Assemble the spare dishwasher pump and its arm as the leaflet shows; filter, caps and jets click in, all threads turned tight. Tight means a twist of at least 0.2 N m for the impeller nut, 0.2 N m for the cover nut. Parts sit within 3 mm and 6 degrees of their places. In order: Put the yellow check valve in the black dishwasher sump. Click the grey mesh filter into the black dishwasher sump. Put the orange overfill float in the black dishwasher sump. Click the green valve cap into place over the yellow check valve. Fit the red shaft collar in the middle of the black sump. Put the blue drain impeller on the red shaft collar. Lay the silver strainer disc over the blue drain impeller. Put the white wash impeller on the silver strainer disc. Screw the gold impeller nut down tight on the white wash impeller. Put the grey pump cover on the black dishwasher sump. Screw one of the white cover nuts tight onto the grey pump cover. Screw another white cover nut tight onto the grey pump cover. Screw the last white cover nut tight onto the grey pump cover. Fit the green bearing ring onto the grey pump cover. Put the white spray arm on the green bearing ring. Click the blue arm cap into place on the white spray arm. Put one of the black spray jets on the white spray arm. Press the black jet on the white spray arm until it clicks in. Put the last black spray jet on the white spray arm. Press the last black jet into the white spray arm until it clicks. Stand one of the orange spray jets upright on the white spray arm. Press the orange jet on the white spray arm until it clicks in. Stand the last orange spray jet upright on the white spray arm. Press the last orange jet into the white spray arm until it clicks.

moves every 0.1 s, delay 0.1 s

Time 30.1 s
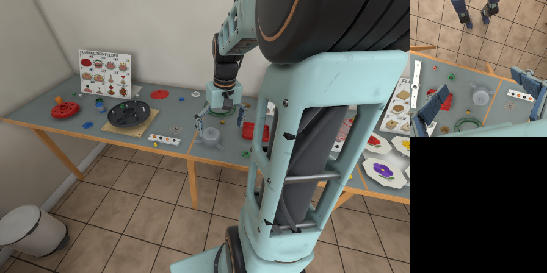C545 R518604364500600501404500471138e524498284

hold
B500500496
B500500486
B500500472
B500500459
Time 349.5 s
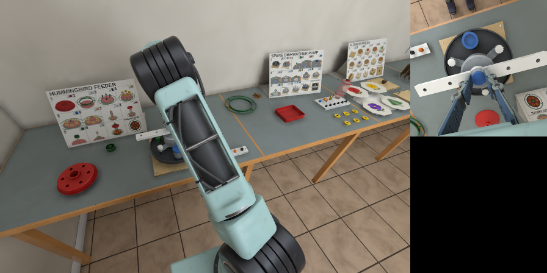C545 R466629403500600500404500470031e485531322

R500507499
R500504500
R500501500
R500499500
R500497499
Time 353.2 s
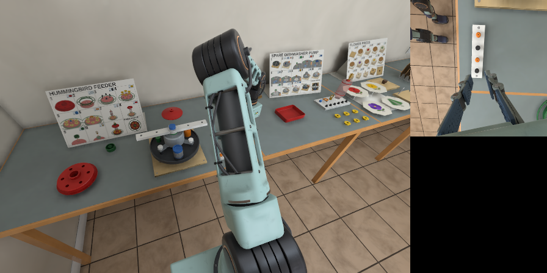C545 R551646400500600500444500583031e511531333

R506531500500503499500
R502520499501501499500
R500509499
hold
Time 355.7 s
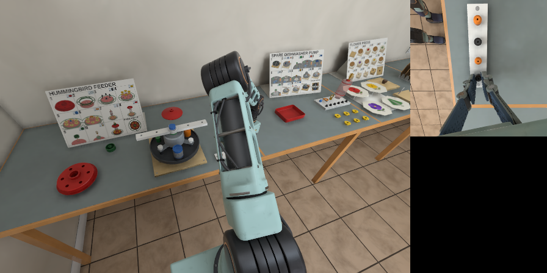C545 R554666400500600500447500585014e515544342

R495462501
R489455502500501500500
R481455502500502500500
R473456503499503500500
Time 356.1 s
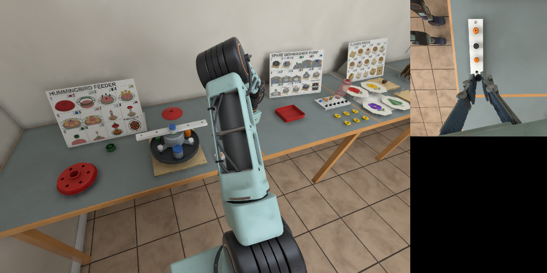C545 R550650400500600501448499585014e513535337

R466460503499504500500e479487484
R461466505499504500500
R457471505500504500500
R455476505500505500500
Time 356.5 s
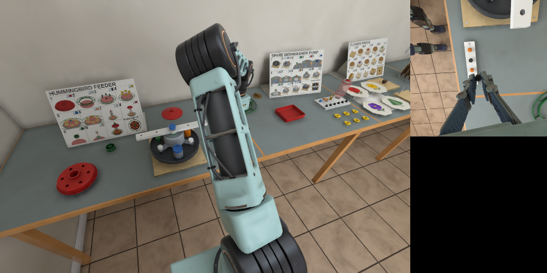C545 R535633402500600500453500588014e504528329

R453479505500505500500
R451482506499505500500
R451484506499505500500
R450485506500505500500
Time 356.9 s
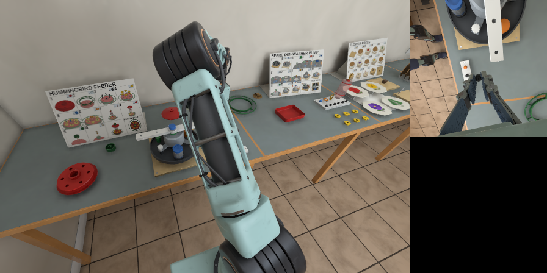C545 R514624405500600500460500592014e496526324

R450486505500506500500
R452492505500506501500
R457501505500504501500
R466509504500503501500
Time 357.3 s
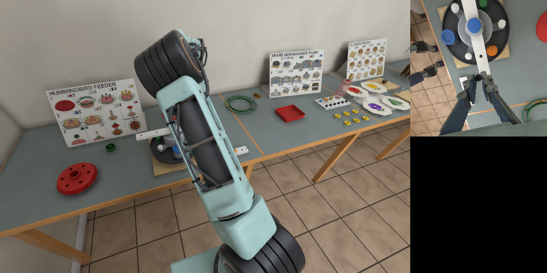C545 R493619407500600500467500595014e488529322

R482514502
R493513501e493506501
hold
hold
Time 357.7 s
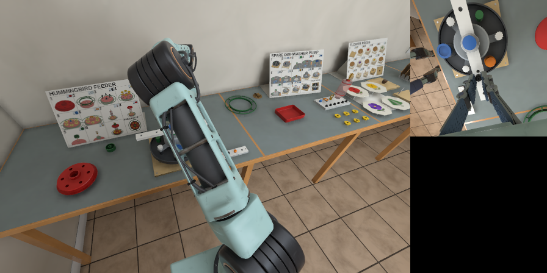C545 R485625408500600500469500595014e484533323

hold
R500500500
R500503500
R500508500
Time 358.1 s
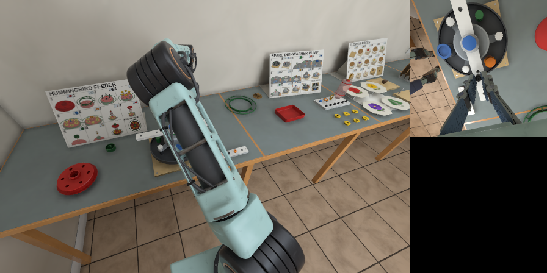C545 R485625408499600500469500595014e484534323

R500511500
R500511500
R500508499
R499506499
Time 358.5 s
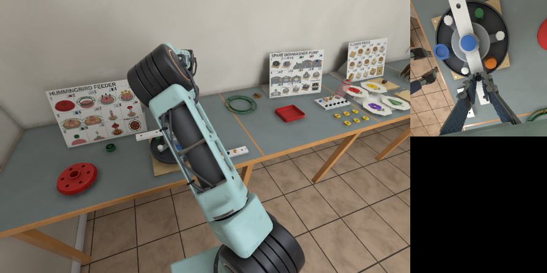C545 R485629408499600500469500595014e483535324

R497503499
R496501499
hold
hold
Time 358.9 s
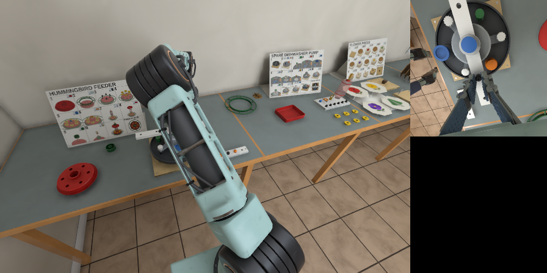C545 R484630408500600500469500595014e482535324

R499501500500501500500
hold
R499501500500500500500
R499500500
R500498500
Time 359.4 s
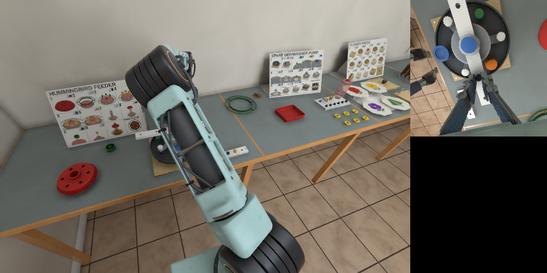C545 R484630408500600500470500595014e482535324

R500498500500500500531
hold
hold
hold
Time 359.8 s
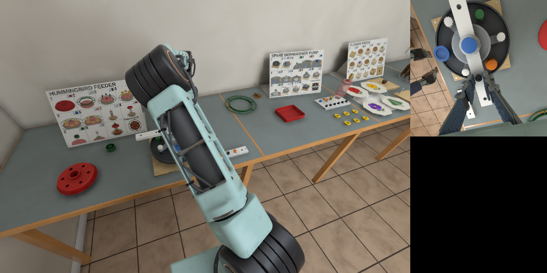C545 R484629408500600500470500595026e482535324

hold
hold
Re504498501
Re512493502
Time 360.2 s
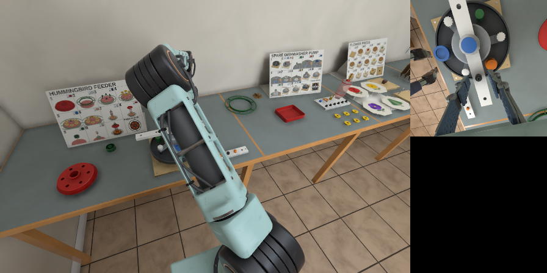C545 R484629408500600500470500595045e482535324

Re518491504
Re519490504
Re519491504
Re519493504
